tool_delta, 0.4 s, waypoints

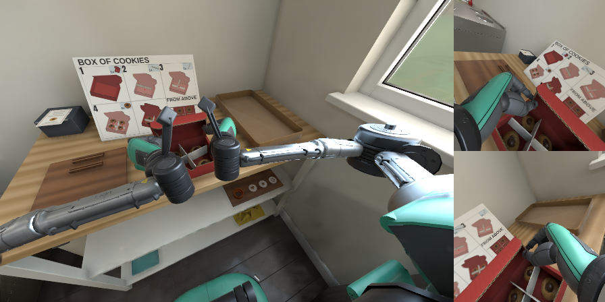R -48 286 393, -64 46 62, 68 -4 73, 0, tips 17 39 124, 16 54 126, 7 45 62, -10 43 56, -22 42 51. L -182 288 329, -1 45 89, 100 4 -1, 0, tips 19 -36 125, 17 -54 126, 7 -45 63, -10 -43 56, -22 -42 51. Base. Camera 431, 3 70 71, 100 -5 0

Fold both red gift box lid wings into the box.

R454487497500534480500t499519492i505475489m500500500r500500500l500500500 L452512499501533523500t494480492i504523490m500500500r500500500l500500500 B500500500
